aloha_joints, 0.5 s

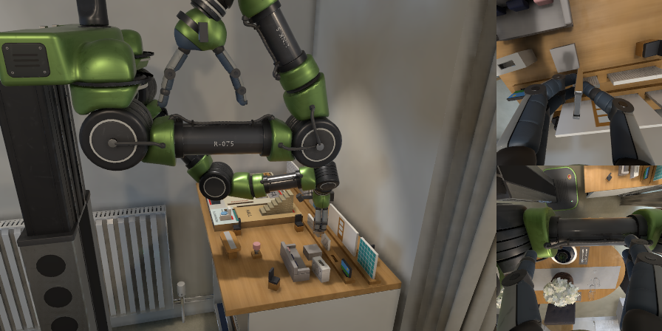R joints 5 80 131 3 109 -3, 243 -240 1493, 0 0 -100, 100 0 0, 126, tips 0 -75 146, 12 74 147, -12 74 147. L joints -17 35 67 -40 -99 -96, 670 113 953, 2 -1 -100, 28 96 0, 2, tips 0 9 144, 12 -10 146, -12 -9 146. Torso joints 688. Base. Camera 168 -936 1636, 21 90 -37, 97 -22 1
[-0.299, 0.609, 1.170, -0.706, -1.722, -1.681, 0.01, 0.000, 0.009, 0.144, 0.012, -0.010, 0.146, -0.012, -0.009, 0.146, 0.079, 1.403, 2.289, 0.054, 1.895, -0.044, 1.00, 0.000, -0.075, 0.146, 0.012, 0.074, 0.147, -0.012, 0.074, 0.147, 0.688, 0.000, 0.000, 0.000]

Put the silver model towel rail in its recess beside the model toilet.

[-0.177, 0.312, 1.631, -0.549, -1.926, -0.954, 0.00, 0.000, -0.002, 0.139, 0.012, 0.000, 0.142, -0.012, 0.001, 0.142, 0.079, 1.405, 2.290, 0.054, 1.893, -0.044, 1.00, 0.000, -0.075, 0.146, 0.012, 0.074, 0.147, -0.012, 0.074, 0.147, 0.688, 0.000, 0.000, 0.000]
